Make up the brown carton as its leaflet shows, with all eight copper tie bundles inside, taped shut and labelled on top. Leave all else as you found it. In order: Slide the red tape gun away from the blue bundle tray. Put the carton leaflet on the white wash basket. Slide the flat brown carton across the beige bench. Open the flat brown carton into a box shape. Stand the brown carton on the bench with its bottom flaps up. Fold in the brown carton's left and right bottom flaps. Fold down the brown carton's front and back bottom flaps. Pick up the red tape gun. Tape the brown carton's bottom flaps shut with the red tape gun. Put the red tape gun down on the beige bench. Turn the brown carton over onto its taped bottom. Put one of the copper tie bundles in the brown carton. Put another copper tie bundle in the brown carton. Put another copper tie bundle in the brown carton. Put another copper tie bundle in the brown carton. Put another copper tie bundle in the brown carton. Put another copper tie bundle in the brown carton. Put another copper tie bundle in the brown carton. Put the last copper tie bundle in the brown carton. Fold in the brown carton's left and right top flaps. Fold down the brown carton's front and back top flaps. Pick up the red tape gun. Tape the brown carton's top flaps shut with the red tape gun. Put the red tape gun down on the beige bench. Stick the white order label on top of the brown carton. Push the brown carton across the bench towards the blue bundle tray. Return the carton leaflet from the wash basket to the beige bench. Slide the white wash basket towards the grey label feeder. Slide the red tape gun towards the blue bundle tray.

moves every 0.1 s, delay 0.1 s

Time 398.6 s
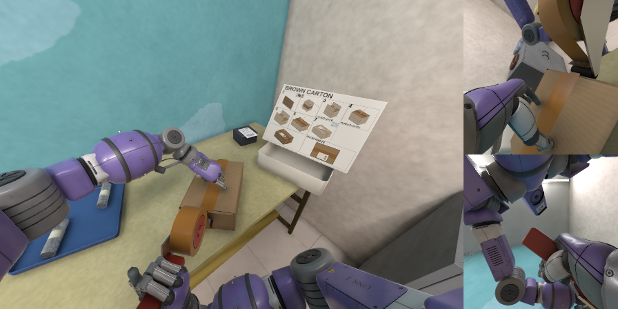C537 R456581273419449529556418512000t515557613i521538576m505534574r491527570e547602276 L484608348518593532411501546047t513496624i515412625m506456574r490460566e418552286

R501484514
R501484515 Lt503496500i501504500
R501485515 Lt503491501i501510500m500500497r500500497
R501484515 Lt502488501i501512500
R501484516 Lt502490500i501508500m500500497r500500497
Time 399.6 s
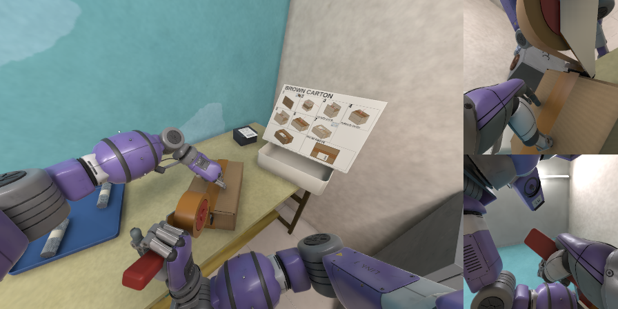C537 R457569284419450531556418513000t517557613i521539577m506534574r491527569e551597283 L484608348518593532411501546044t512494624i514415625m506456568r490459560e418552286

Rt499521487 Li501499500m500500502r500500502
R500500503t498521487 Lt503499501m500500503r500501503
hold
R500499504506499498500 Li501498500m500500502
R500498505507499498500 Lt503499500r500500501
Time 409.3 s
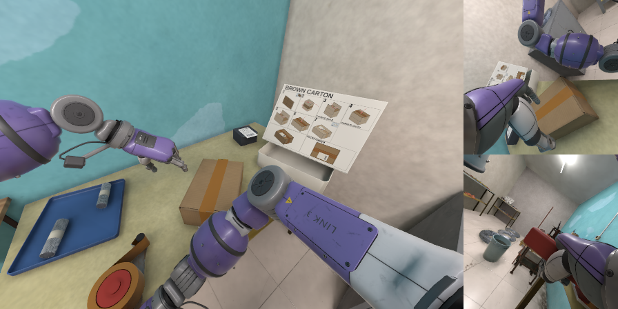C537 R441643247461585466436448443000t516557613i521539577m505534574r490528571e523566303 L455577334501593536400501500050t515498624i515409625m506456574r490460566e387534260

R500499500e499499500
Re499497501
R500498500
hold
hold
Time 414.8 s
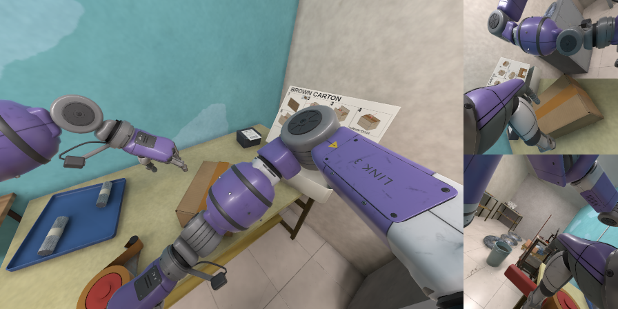C537 R452610256461586466436448444072t515488623i515606624m506543574r490540566e538539312 L455576334501593536400501500050t515498624i515409625m506456574r490460566e387534260

B518466531
B519463532
B519462533
B520461535
B520462534
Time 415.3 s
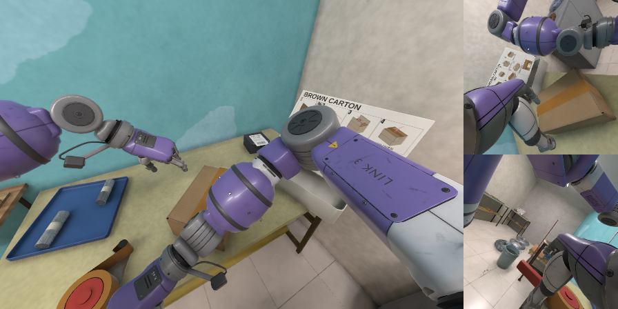C537 R452610256461586466436448444072t515488623i515606624m506543574r490540566e539539313 L455576334501593536400501500050t515498624i515409625m506456574r490460566e388534260

B519462534
B518465531
B516468528
B515470527
B513474524
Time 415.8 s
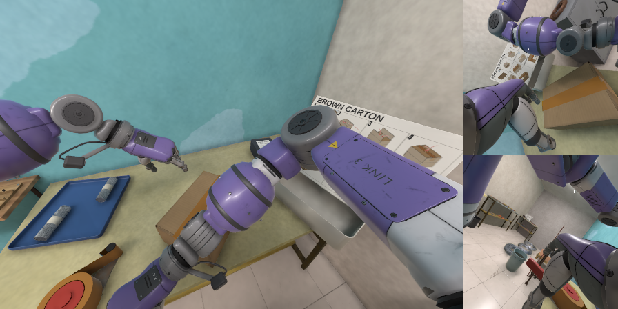C537 R452610256461585466436448444072t515488623i515606624m506543574r490540566e538539311 L455576334501593536400501500050t515498624i515409625m506456574r490460566e386534260

B511478519
B508483514
R499500499 B506489510
B503495505
hold
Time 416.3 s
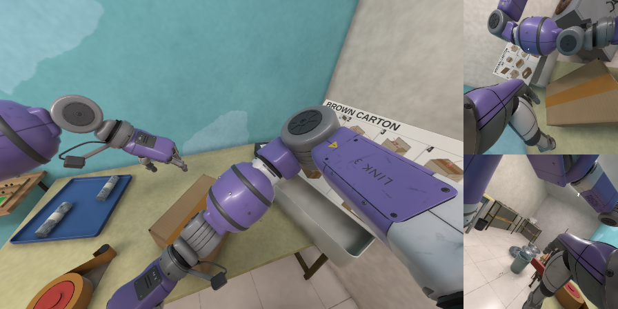C537 R452610256461585466436448444072t515488623i515606624m506543574r490540566e538539312 L455576334501593536400501500050t515498624i515409625m506456574r490460566e387534260

hold
hold
hold
hold
hold
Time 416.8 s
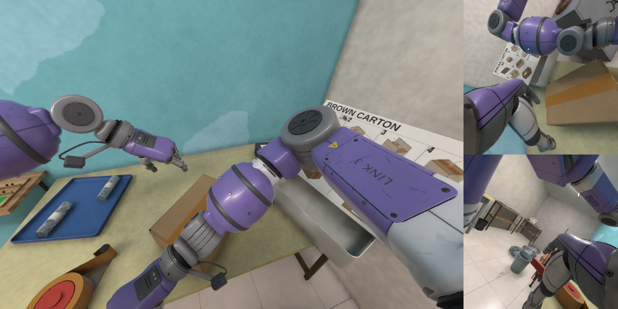C537 R452610256461585466436448444072t515488623i515606624m506543574r490540566e538539313 L455576334501593536400501500050t515498624i515409625m506456574r490460566e387534260

hold
R504482505501500499500t500503501i500492502
R509464513503499498500t500508501i500486502
R515460523506499496500t500511501i500484501
R520468529507499494500t500512500i500489500
R525474536509499492500t500511500i500490500e513443487
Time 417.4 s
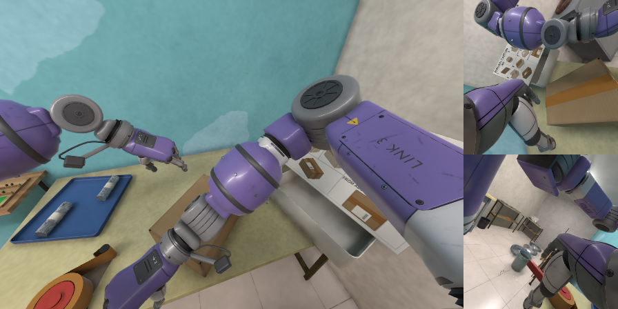C537 R455599261464588469435452441057t516496625i515592626m506543574r490540566e541524312 L455576334501593536400501500050t515498624i515409625m506456574r490460566e387534260

R528479541510498491500t500512500i500488500e518453486
R531481544510498491500t500513500i500489500e517458484
R532481546511498490500t500511500i500489500e512457480
R531482544511497490500t500510500i500495500e509462480
R530481544511497491500t500509500i500494500e512472483
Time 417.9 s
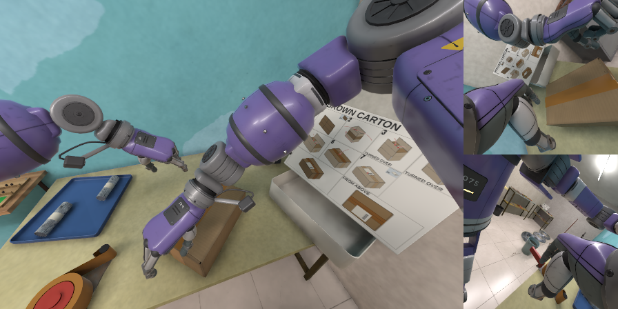C537 R470588282478596484431473433030t515515625i515575626m506543574r490540566e549499304 L455577333501593536400501500050t515498624i515409625m506456574r490460566e387534260

R531482545511498491500t500502500i500494499e519483488
R531482545511498490500t501513497i502481495m500500498r500500498e520491492
R531481546511498490500t500503500i500499500m500501500r500501500e520492492
R531483544511498490500t500509498i500495499m500500499r500500499e518499496
R530483544511498491500t499497501i499509502m500500501r500500501e520503498
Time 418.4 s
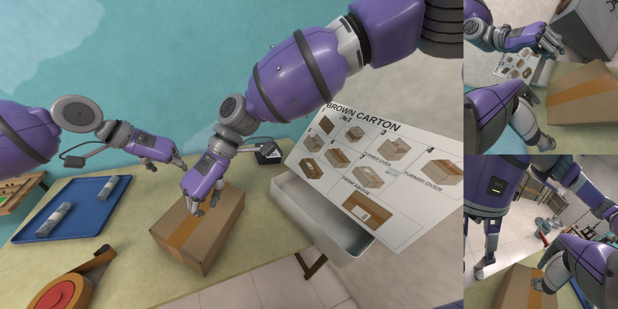C537 R486579305494600502431497427009t516528623i516560623m506544573r490540565e558490298 L455577334501593536400501500050t515498624i515409625m506456574r490460566e387534260

R530484544511498491500i499506501e518506500
R531489545511498490500e515510503
R531495544512498489500e513513505
R530504543513498489500e510517508
R529513541513498489500e510522510
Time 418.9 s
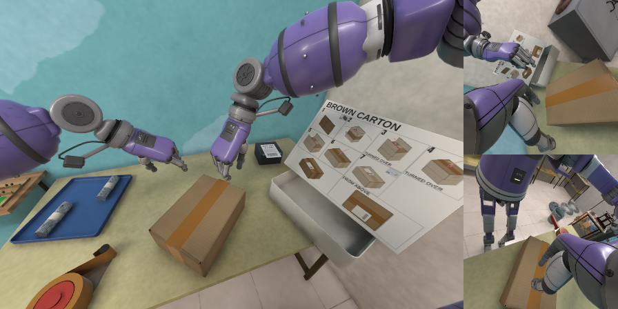C537 R503572329510597522435523427016t515525624i515569625m506544574r490540566e567493299 L455576334501593536400501500050t515498624i515409625m506456574r490460566e387534260

R529521541514497488500e507524512
R529526541515497488500e506527511 Le500499500
R529530540515497488500e505526510
R529529539515497488500e502525510
R528531539515497488500e501526509
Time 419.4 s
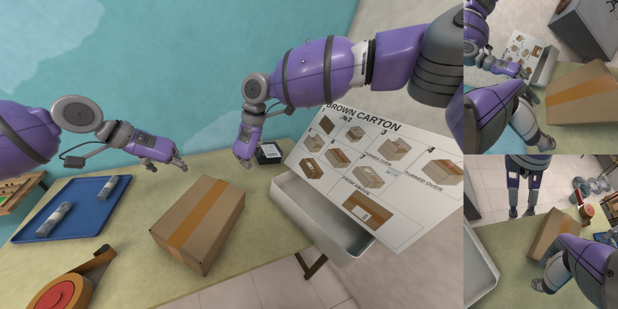C537 R519581350527585545446552434017t515525624i515569625m506544574r490540566e571506304 L455576334501593536400501500050t515498624i515409625m506456574r490460566e387534260

R529532539515497488500e500524508
R529531540515497489500e499524507
R529532539514497488500e496527508
R529531540515497488500e497530507
R528531539515497488500e495531507
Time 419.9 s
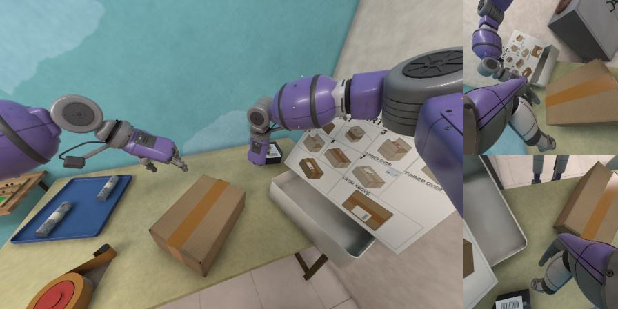C537 R535596372540564565462577448017t515525624i515569625m506544574r490540566e570519308 L455576334501593536400501500050t515498624i515409625m506456574r490460566e387534260

R529533540515497488500e494534506
R527530538514497489500e491533505
R517520524509497493500e494522502
R506509509
R499502501
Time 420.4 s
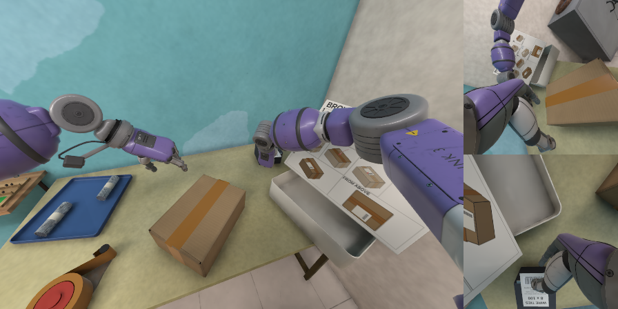C537 R549609390547540579480592466017t515525624i515569625m506544574r490540566e567534311 L455576334501593536400501500050t515498624i515409625m506456574r490460566e387534260

hold
hold
hold
hold
R501509506500499500500
R503517513500498500500
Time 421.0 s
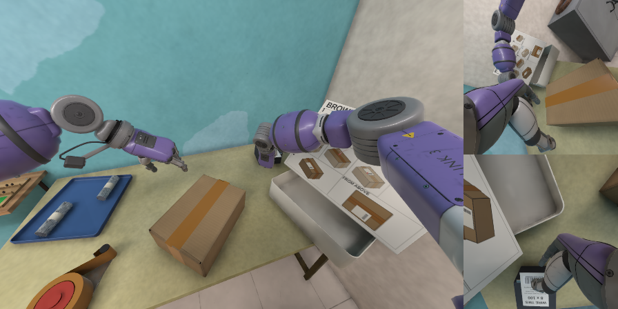C537 R549609391547539579480592466017t515525624i515569625m506544574r490540566e567534311 L455577334501593536400501500050t515498624i515409625m506456574r490460566e387534260

R504520516500498500500
R504515516
R505511515500499500500
R506506513
R506504513
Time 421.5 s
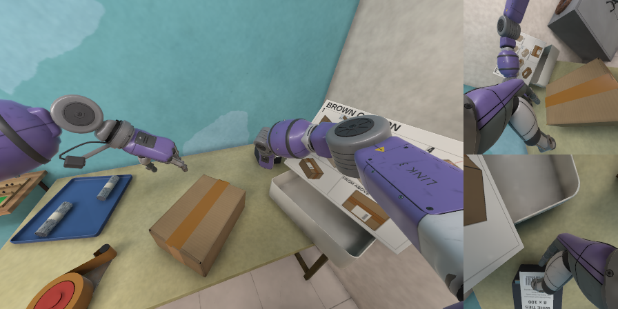C537 R551617399545539580481592466017t515525624i515569625m506544574r490540566e561543312 L455577334501593536400501500050t515498624i515409625m506456574r490460566e387534260

R506503512
R504501508
hold
hold
hold
Rt500503500i500497500
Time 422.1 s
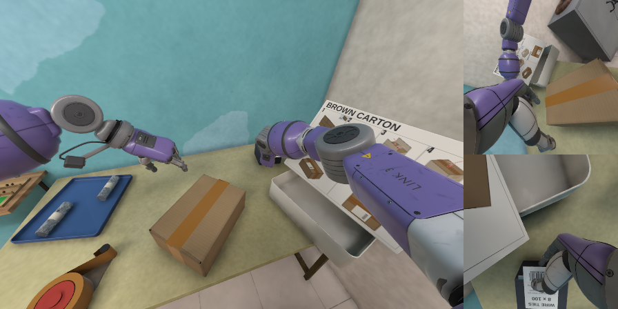C537 R553618402544539581481592466017t515525624i515569625m506544574r490540566e557547312 L455576334501593536400501500050t515498624i515409625m506456574r490460566e387534260

Rt500505500i500495500
Rt500505500i500495500
Rt500504500i500495500
Rt500504500i500495500
Rt500504500i500495500
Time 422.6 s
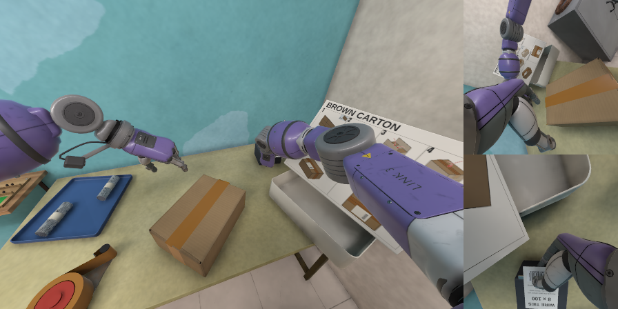C537 R553618402544539581481592466008t515530624i515563626m506544574r490540566e557547312 L455577334501593536400501500050t515498624i515409625m506456574r490460566e387534260

Rt500504500i501495500
Rt500504500i501495500
Rt500504500i501495500
Rt500504500i501495500
Rt500504500i501495500
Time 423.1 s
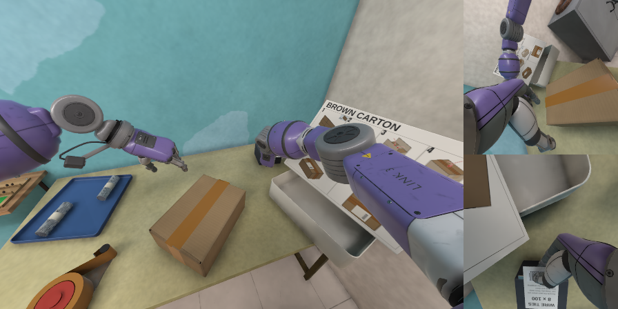C537 R553618402544539581481592466000t515537624i516555626m506544574r490540566e557547312 L455577334501593536400501500050t515498624i515409625m506456574r490460566e387534260

Rt500504500i500496500
Rt500505500i500499499
Rt500503499i500495498
Rt500507497i501491497m500500498r500500498
Rt501510495i502486495m500500497r500500497
